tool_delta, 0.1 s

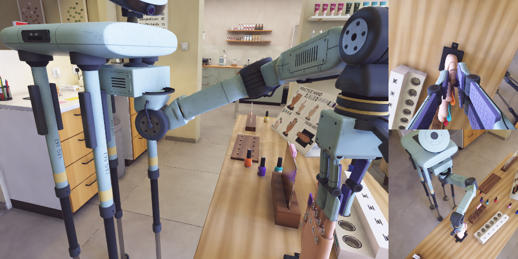R 232 226 302, 0 100 0, -100 0 1, 14. Base. Camera 451, 1 33 94, 100 -2 0

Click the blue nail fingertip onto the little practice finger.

R500500502500500500486
